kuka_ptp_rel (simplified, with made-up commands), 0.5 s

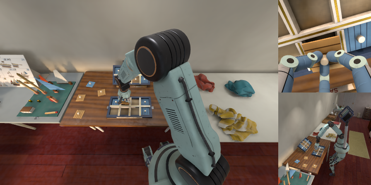R joints -23 33 105 -2 29 -6, 448 210 65, 6 6 -100, 85 51 9, 9, tips 0 -12 146, 10 6 146, -12 6 146. Torso joints 274. Base. Camera 43 193 713, 56 -14 -82, -24 -97 0

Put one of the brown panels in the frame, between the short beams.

PTP_REL {A1 -0.48, A2 0.98, A3 0.31, A4 -2.13, A5 -1.41, A6 1.15}
GRIP(0.0)
